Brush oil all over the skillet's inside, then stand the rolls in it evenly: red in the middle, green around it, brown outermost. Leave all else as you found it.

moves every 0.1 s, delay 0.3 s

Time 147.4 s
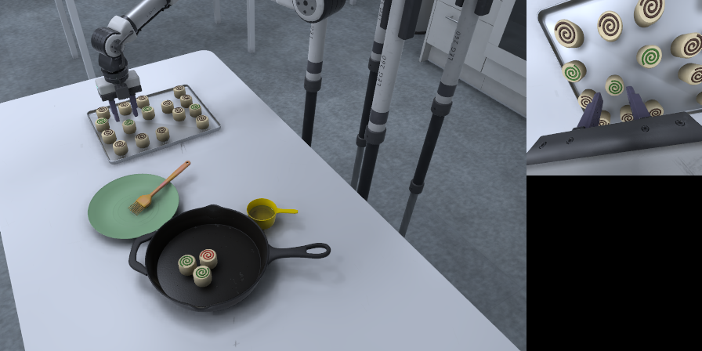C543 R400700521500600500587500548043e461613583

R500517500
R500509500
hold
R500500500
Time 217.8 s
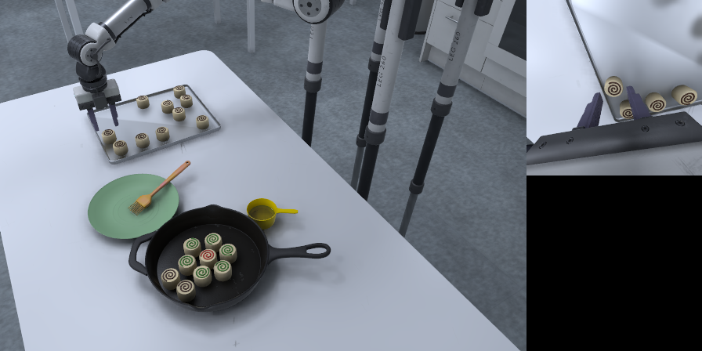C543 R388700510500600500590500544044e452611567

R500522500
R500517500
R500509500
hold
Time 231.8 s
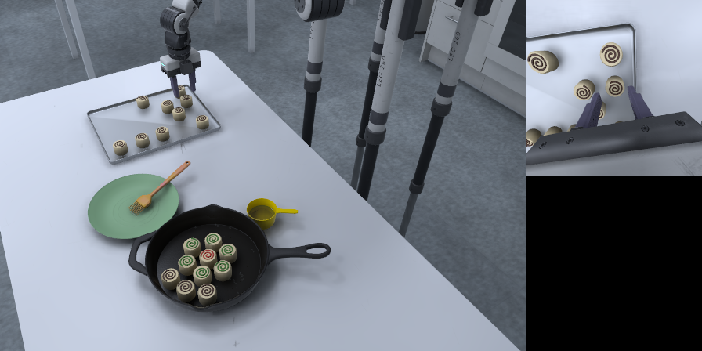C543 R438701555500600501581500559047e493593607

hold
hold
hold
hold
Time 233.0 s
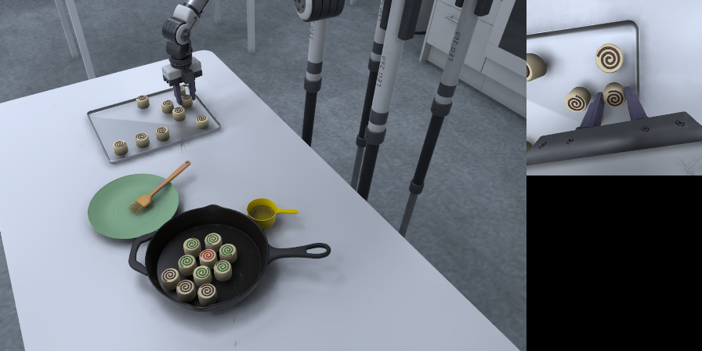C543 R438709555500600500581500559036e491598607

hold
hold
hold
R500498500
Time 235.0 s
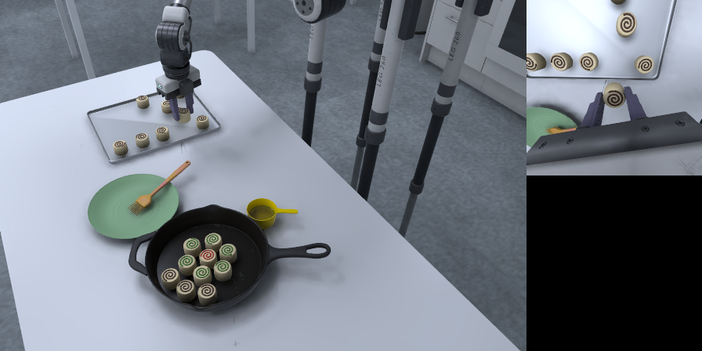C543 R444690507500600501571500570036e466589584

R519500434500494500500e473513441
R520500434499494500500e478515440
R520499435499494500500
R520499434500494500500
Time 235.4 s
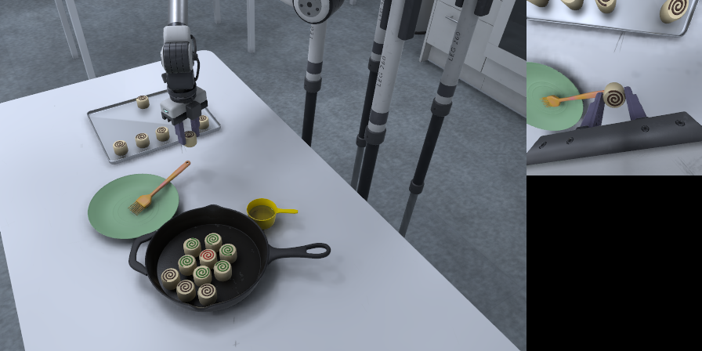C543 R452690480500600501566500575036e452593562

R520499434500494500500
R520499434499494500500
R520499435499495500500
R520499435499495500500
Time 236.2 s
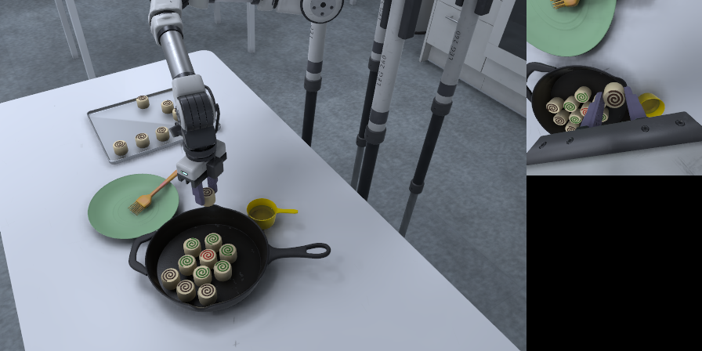C543 R468690427500600500553500585036e446602510

R519501436499494500500
R517510444499495500500
R513519456499496500500
R506519475
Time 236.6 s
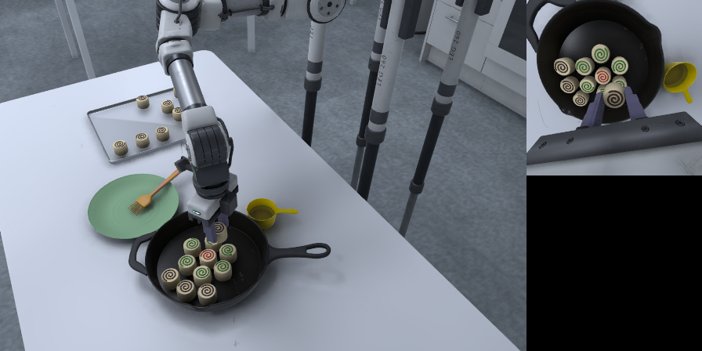C543 R476690401500600501546499589036e454607485

R501511490
R498504500
R499501501
hold
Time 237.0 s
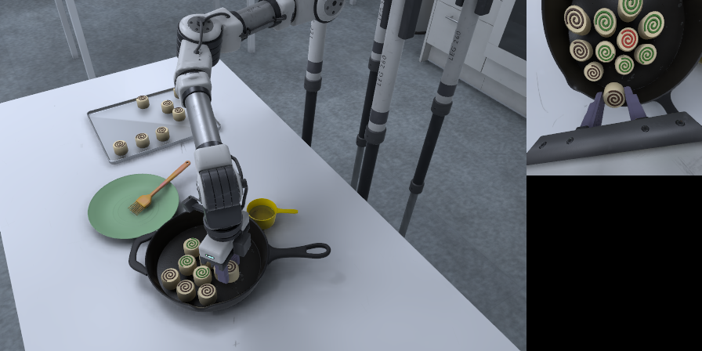C543 R482695382501600501540499591036e466614469

hold
hold
R498510501
R497520501
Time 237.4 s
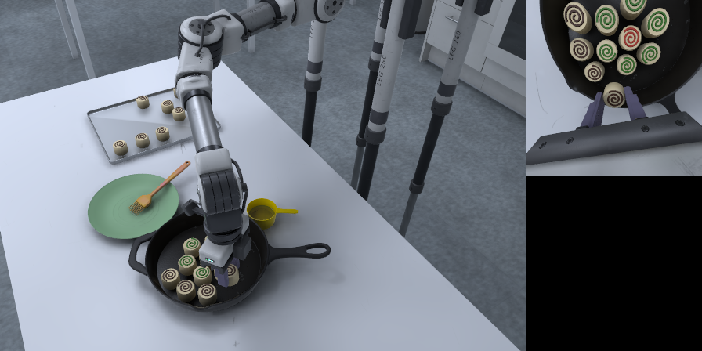C543 R482697382500600500541500591036e466615469

R498527501
R499525500
R500520500
R500514500
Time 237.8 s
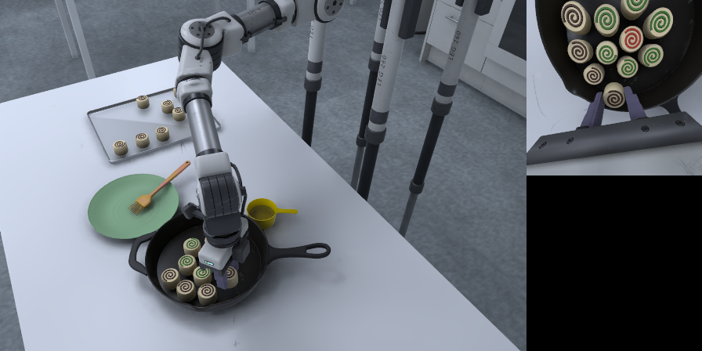C543 R481700382500600500541500591036e466617469

hold
hold
hold
hold
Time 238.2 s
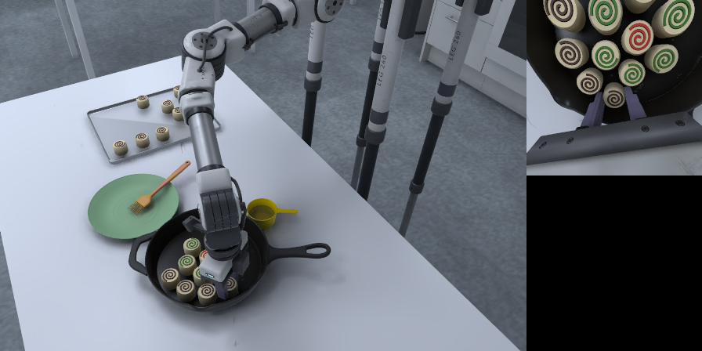C543 R481709382500600500540500591036e467622468

R500500500500500501507
hold
R500500500500500500500
hold
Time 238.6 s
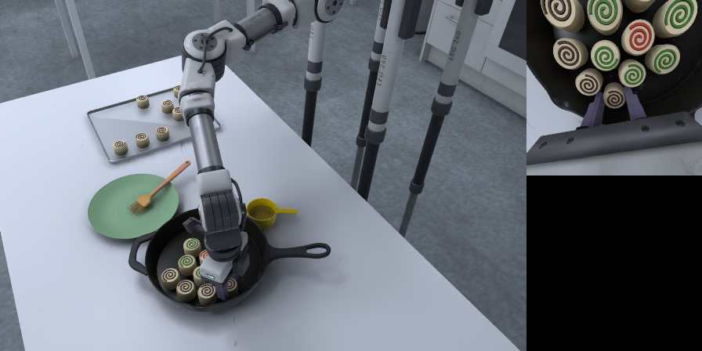C543 R481709383500600500540500591036e467622468

hold
hold
hold
hold
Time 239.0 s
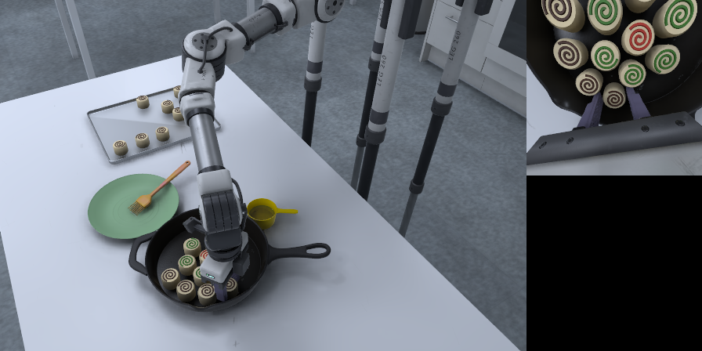C543 R481709383500600500540500591043e467622468

hold
R500499500
R500491501
R500471502
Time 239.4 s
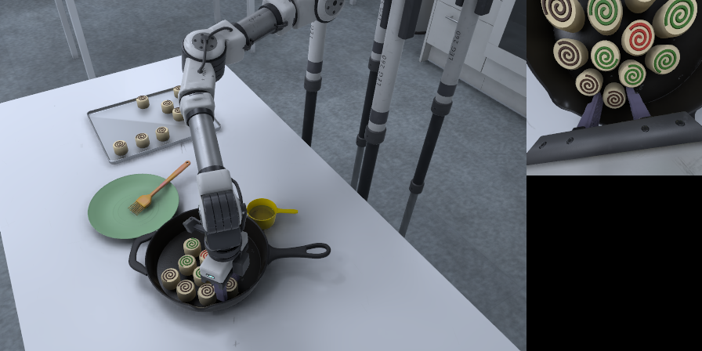C543 R481709383500600500540500591043e467622468

R497456509
R490462528
R483479549500501500500
R478493561
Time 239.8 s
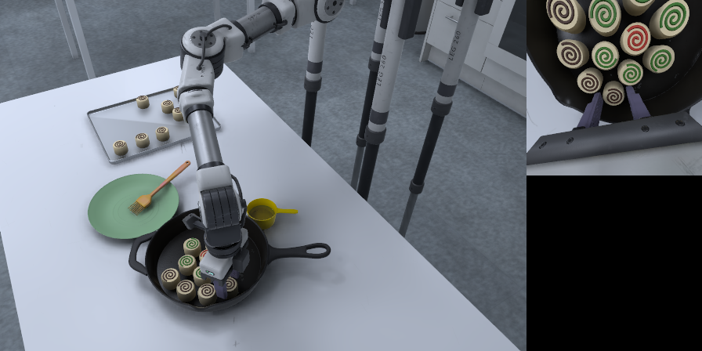C543 R481705383500600500540500591043e466619469

R478498564501501500500
R478501565501501500500
R478501565
R477502566501501500500
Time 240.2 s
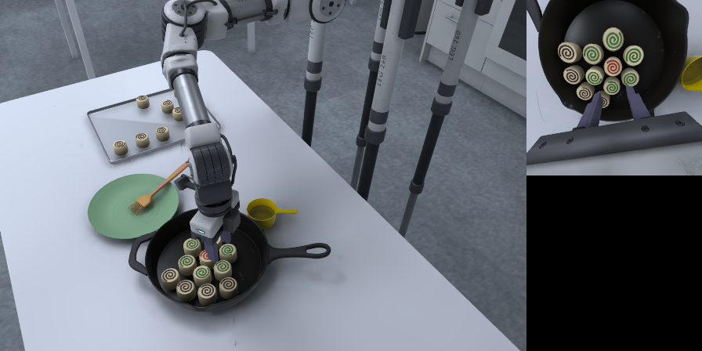C543 R475694399500600499541501591043e455610485

R477501566
R478501565501501499500
R478501565500501499500
R478501565500502500500
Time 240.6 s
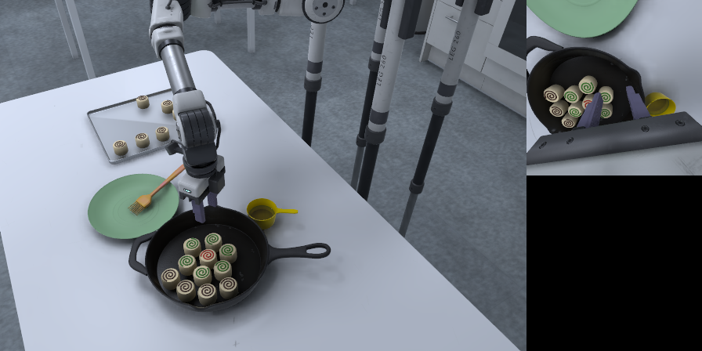C543 R466694425499600500542501591043e446605509

R478500565
R477500565
R478501565
R478501565501501500500
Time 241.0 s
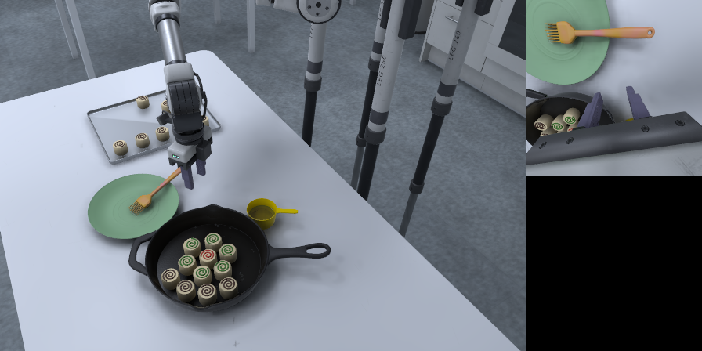C543 R457694452500600499544501590043e444601535

R478500564
R478500564501501500500
R477500565500501500500
R478500564500502500500
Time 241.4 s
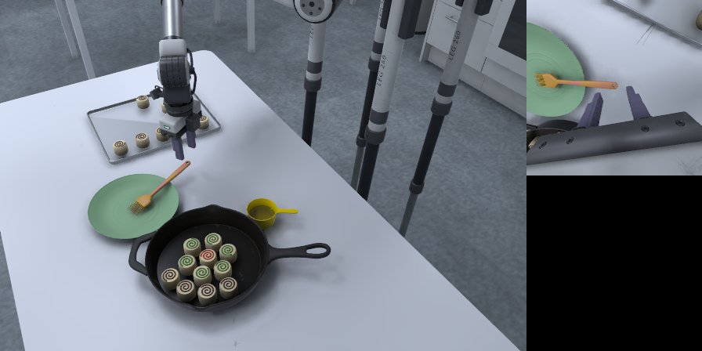C543 R448694478500600500545501589043e450596560

R478500565
R478500564
R478500565500501500500
R478500564
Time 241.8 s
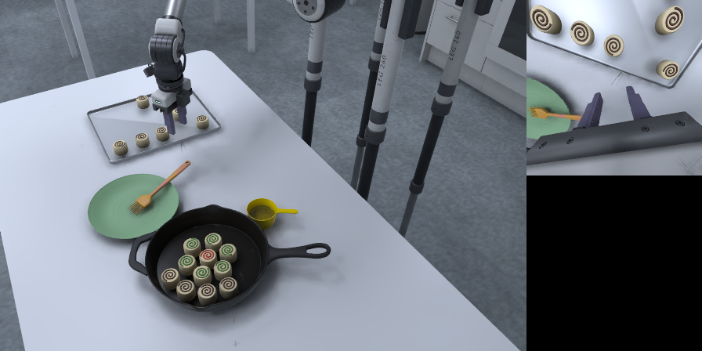C543 R439694504500600500546501589043e463593581

R478503562
R481512554501501500500
R486518542
R492517522
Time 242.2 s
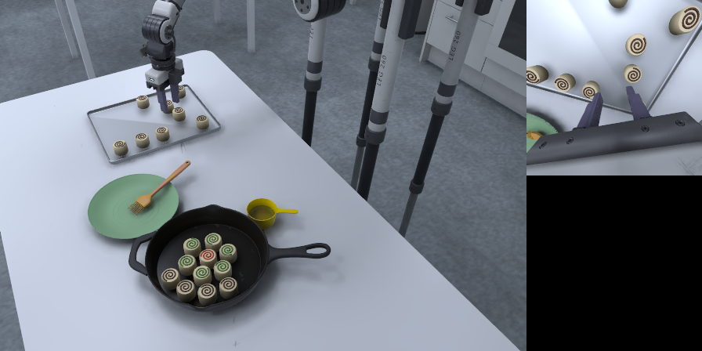C543 R430694530500600499548501588043e476591595

R497510507
R500504500500500500500
hold
hold
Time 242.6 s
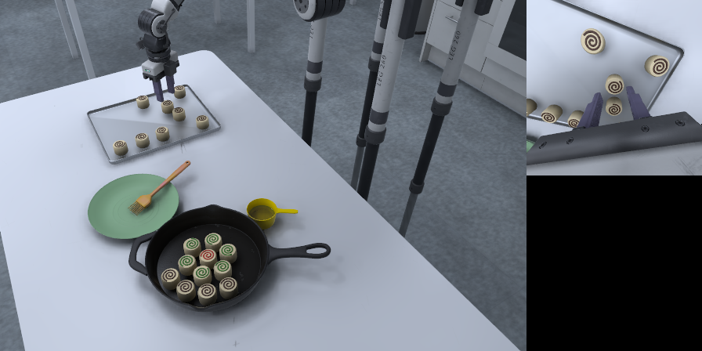C543 R424699547500600500548500588043e482595601

R479497506500508500503
R458494512500516500500
R447495515500519500500
R453499514500517500500
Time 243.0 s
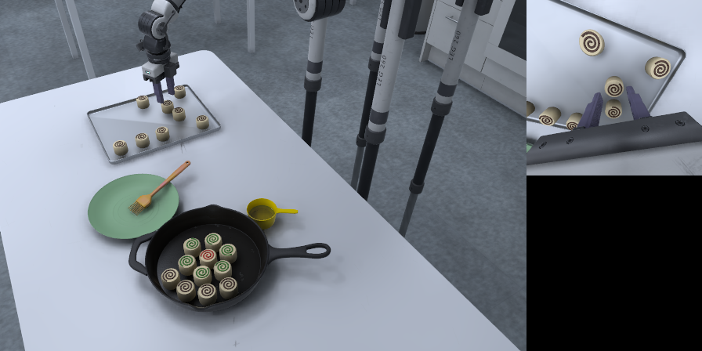C543 R424700547500600500548500588043e482595601

R471502509500510501500
R489504504500504501500
R499504501
hold
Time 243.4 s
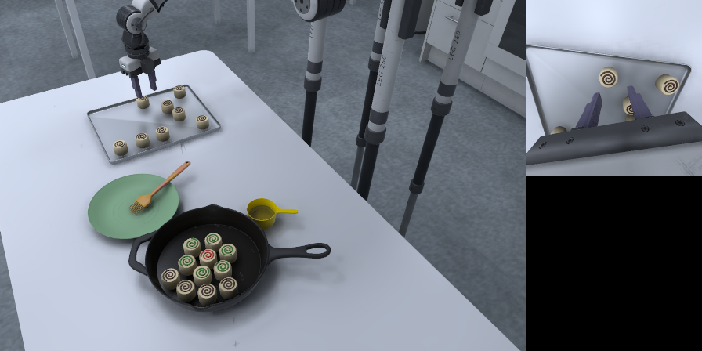C543 R407699553501600500567500574046e475599596

hold
hold
R517487491
R536477481
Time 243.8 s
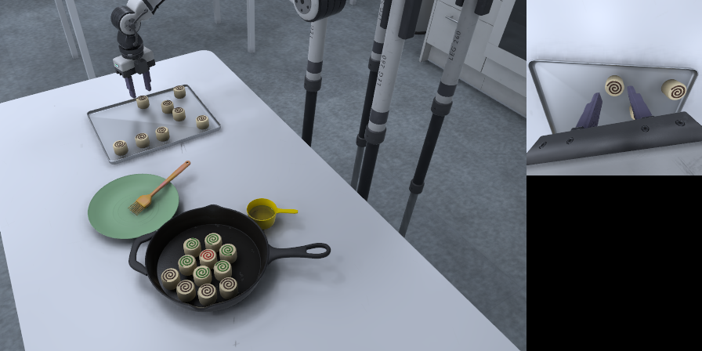C543 R404700554500600500569500572046e474601596

R553480473
R559494471
R556510472500500499500
R546519477
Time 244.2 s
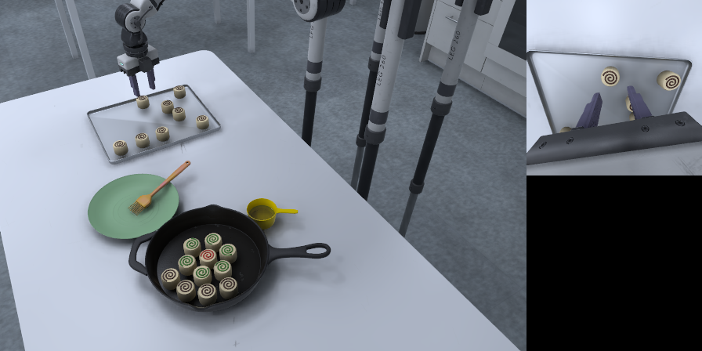C543 R410696550500600500569500572046e477596597

R527518486
R510511495
R501505500
hold
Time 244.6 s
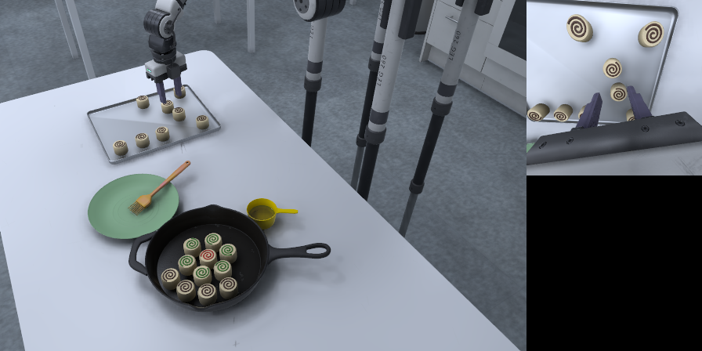C543 R432697539499600500569500572046e481590599

hold
hold
R481497516
R466495530
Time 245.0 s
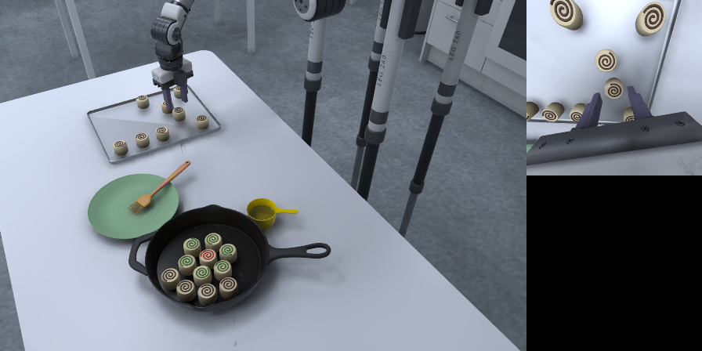C543 R434700538500600500569500572046e480592599

R471498527
R489503511
hold
R500501499
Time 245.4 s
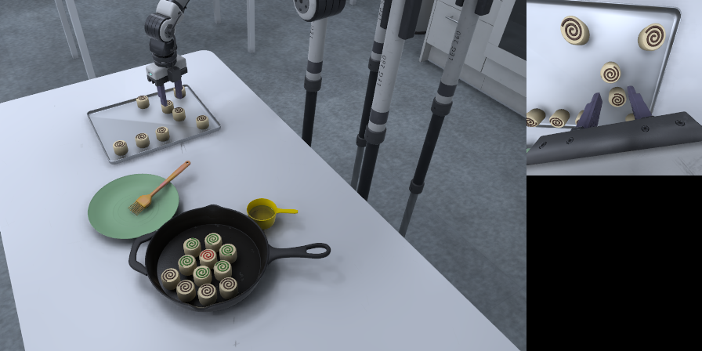C543 R428699544500600500569500572046e481592600

hold
hold
R503487512
R506477525
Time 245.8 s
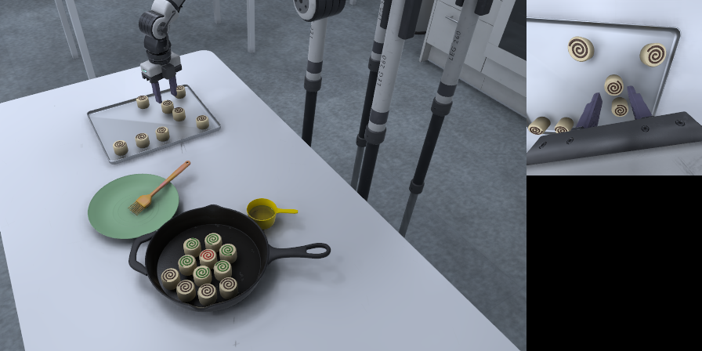C543 R425700547500600500569500572046e481594600

R510480539
R512494544
R511509541
R508518532
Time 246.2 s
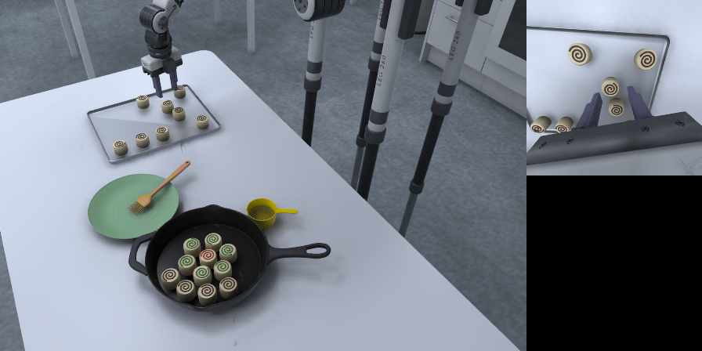C543 R426696551500600500569500572046e485590602

R504518518
R501512506
R500505501
hold
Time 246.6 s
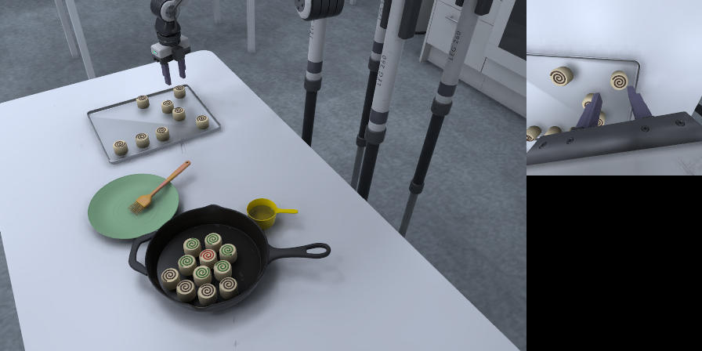C543 R430697567500600500569500572046e496590608

R500500500
hold
hold
R501510499
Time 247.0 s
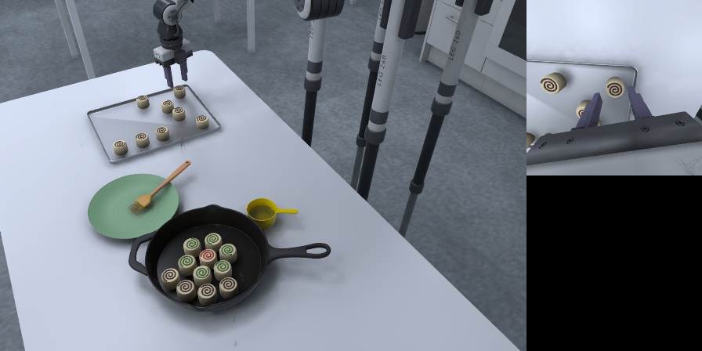C543 R431700569500600500569500572046e496592608

R502520500
R502523500
R501517501
R500509500
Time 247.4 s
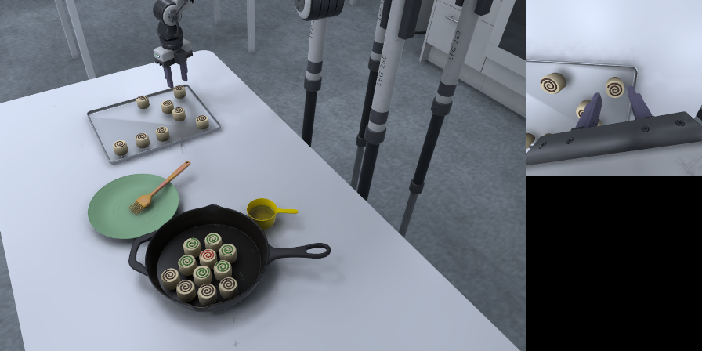C543 R431701569500600500569500572046e495593608

hold
R500500500
hold
hold
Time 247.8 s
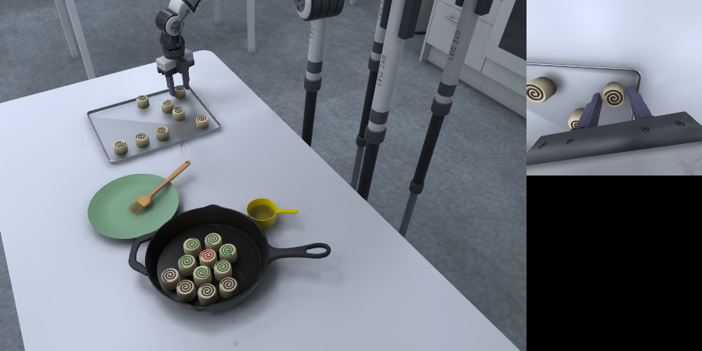C543 R431709569500600500569500572046e494597609

R500500500500500500490
hold
hold
hold
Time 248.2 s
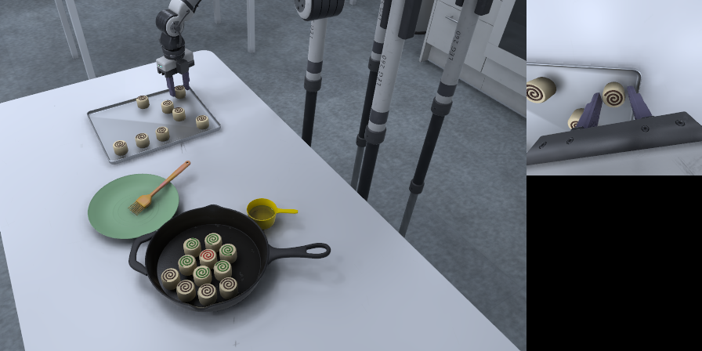C543 R431709569500600500569500572046e494597609

hold
hold
hold
hold
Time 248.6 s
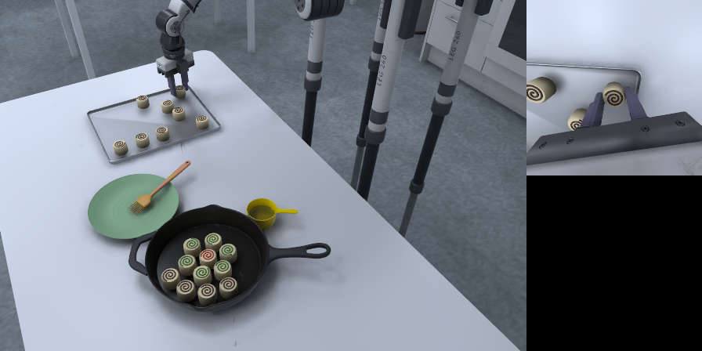C543 R431709569500600500569500572037e494597609

hold
hold
hold
hold
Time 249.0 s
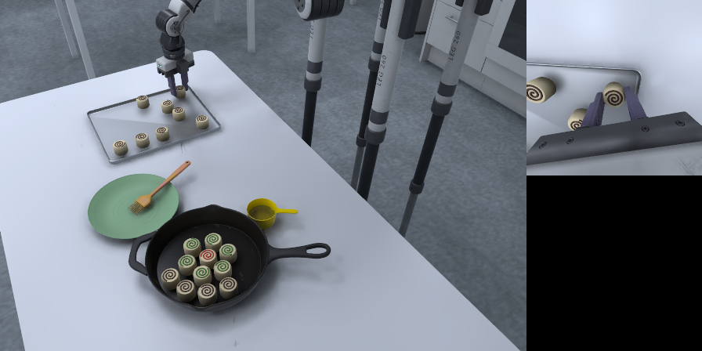C543 R431709569500600500569500572036e494597609

hold
hold
R500492500
R500483500
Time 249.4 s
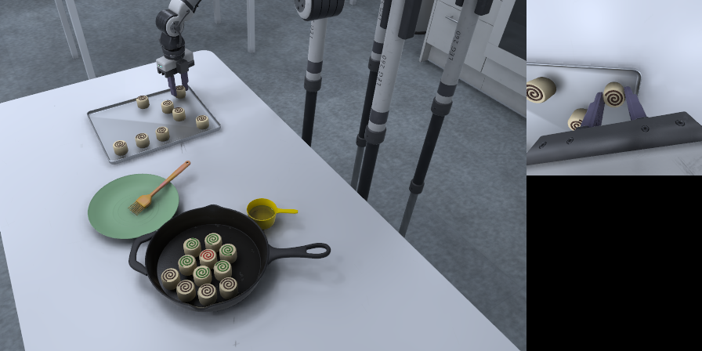C543 R431709569500600500569500572036e494597609

R500478500
R500479500
R500484500
R500490500
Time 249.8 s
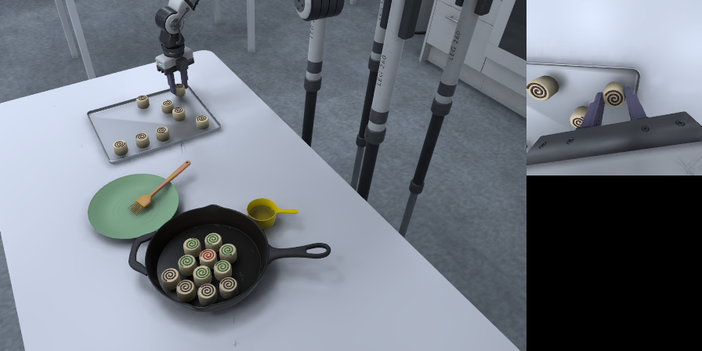C543 R431706569500600500569500572036e495595609

R500495500
R500498500
hold
hold
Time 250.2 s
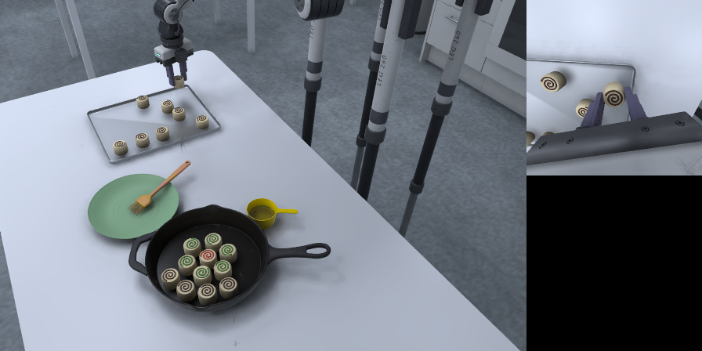C543 R431699569500600500569500572036e496591608

R504485483500498500500
R508471464500495500500e500493498
R511474446500492500500e491498495
R513490438500491500500e478502489
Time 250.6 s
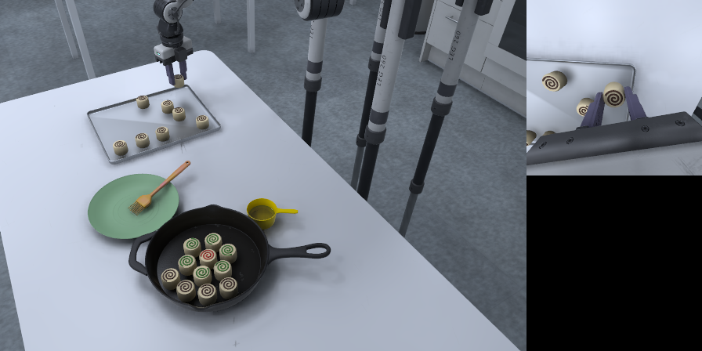C543 R431699569500600500569500572036e497591608

R514500432500491499500e465502481
R513500431500491500500
R514499431500491500500
R515500432500491500500
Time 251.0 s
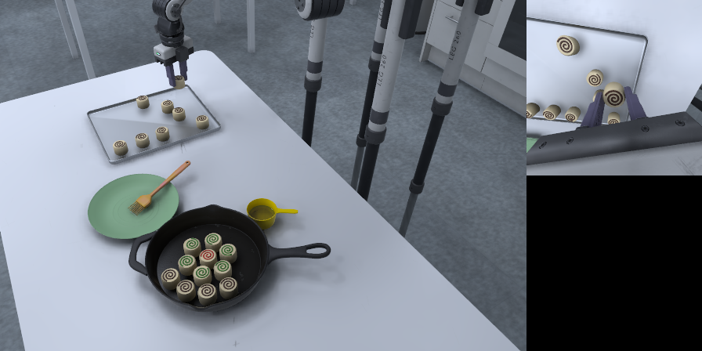C543 R435690550500600500562500578036e493589606

R516500432500491500500
R516500432499490500500
R518499432499490500500
R520499433500491500500
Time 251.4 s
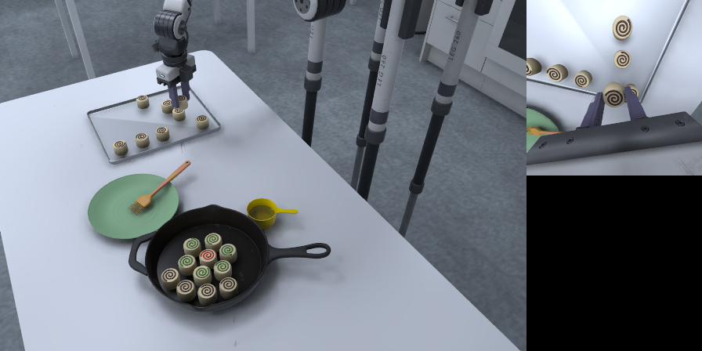C543 R441690522500600500552500585036e476590595

R523500434500491500500
R524500435500491500500
R525499435499491500500
R526499435499490500500
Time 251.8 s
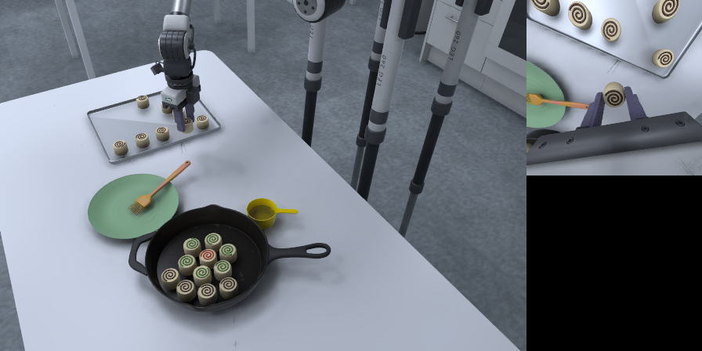C543 R448690495500600500540500592036e459593576

R526499435499490500500
R526499435500491500500
R525499436500491500500
R525499435500491500500
